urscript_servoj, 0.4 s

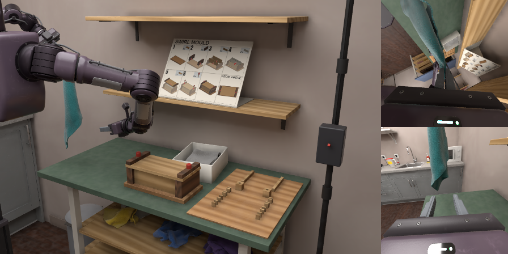R joints 68 49 -112 87 7 43 -121, 495 -48 1087, 6 97 -24, 100 -7 0, 43. L joints 142 70 -122 111 -48 45 40, 485 171 1408, 19 -74 -64, 85 -21 48, 3. Torso joints 940. Base. Camera -702 -1145 1588, 84 46 -30, 48 -88 0
servoj([1.1945, 0.8603, -1.9512, 1.5193, 0.1295, 0.7439, -2.1191]) # right
rq_move(155) # right
servoj([2.4861, 1.2277, -2.1380, 1.9411, -0.8322, 0.7859, 0.6997]) # left
rq_move(249) # left
set_torso([0.940])
set_base([0.000, 0.000, 0.0000])

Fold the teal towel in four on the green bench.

servoj([1.1868, 0.8924, -1.9476, 1.5680, 0.1446, 0.7191, -2.1228]) # right
servoj([2.5003, 1.1596, -2.1122, 1.9425, -0.9271, 0.7358, 0.4607]) # left
rq_move(255) # left
set_base([0.000, 0.000, 0.0001])
